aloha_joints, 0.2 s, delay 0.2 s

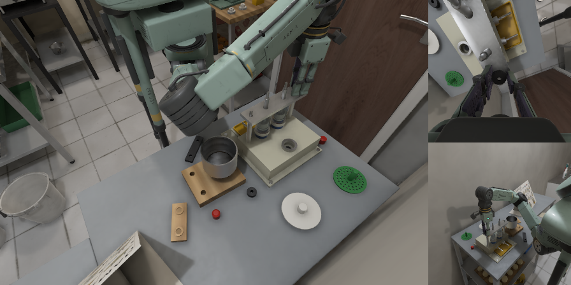R joints 28 109 -56 113 123 -111 -152, 520 196 192, 0 0 -100, -93 36 0, 29. Torso joints 596. Base. Camera 868 -249 609, -56 27 -78, 50 86 -6
[0.495, 1.903, -0.974, 1.980, 2.153, -1.940, -2.650, 0.24, 0.596, 0.000, 0.000, 0.000]

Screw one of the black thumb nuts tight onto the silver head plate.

[0.568, 2.006, -1.027, 1.979, 2.211, -1.840, -2.243, 0.20, 0.596, 0.000, 0.000, 0.000]
